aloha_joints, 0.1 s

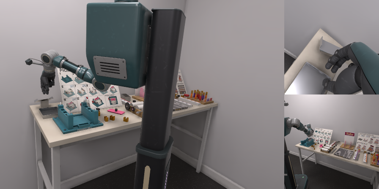R joints 45 20 -24 74 15 -92 41, 662 -215 929, -18 8 -98, 87 -45 -20, 19, tips 15 30 124, 24 64 126, 6 64 125, -10 40 66, -21 39 60. Torso joints 760. Base. Camera -223 528 1213, 33 -91 -24, -93 -36 9
[0.789, 0.348, -0.419, 1.299, 0.254, -1.607, 0.711, 0.20, 0.015, 0.030, 0.124, 0.024, 0.064, 0.126, 0.006, 0.064, 0.125, -0.010, 0.040, 0.066, -0.021, 0.039, 0.060, 0.760, 0.000, 0.000, 0.000]

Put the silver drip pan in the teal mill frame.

[0.794, 0.346, -0.411, 1.173, 0.245, -1.500, 0.696, 0.21, 0.015, 0.030, 0.124, 0.024, 0.064, 0.125, 0.006, 0.064, 0.126, -0.010, 0.041, 0.066, -0.021, 0.039, 0.060, 0.760, 0.000, 0.000, 0.000]
